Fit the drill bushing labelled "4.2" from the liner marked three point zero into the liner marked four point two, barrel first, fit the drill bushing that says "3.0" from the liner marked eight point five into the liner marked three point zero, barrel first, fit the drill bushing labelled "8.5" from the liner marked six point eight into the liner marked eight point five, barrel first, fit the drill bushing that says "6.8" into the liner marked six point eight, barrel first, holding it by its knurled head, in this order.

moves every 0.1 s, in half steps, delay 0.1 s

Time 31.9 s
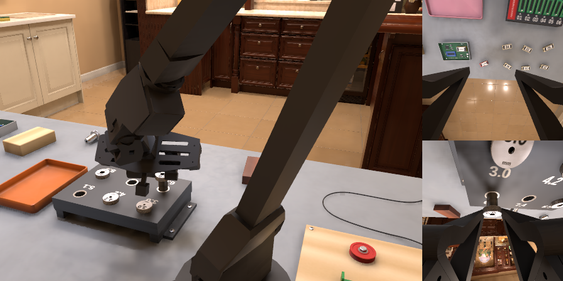C523 R480578384507571570400504505024 L318536480500600500406500535066

R502530496499498499500
R502526496
R501520499499498499513
R501514499
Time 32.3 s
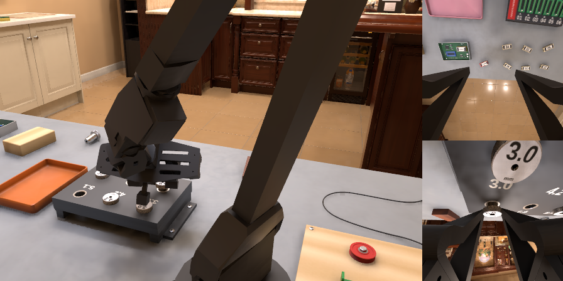C523 R480581384507571570400505505024 L318536480500600500406500535066

hold
R501506499499500499500
R501504499
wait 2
R498482504501500501500
R495458510504500504511
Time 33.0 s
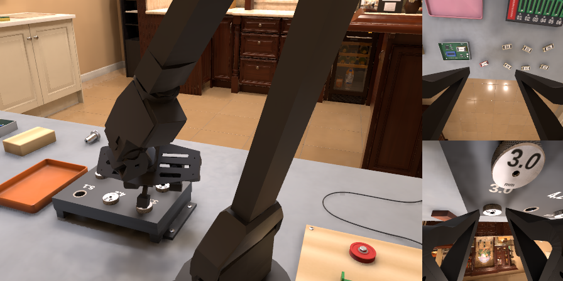C523 R481582384506571570400504505037 L318536480500600500406500535066

R496424514498502507500
R495392518491504508519
R498384518480504510500
R501394516470506511509
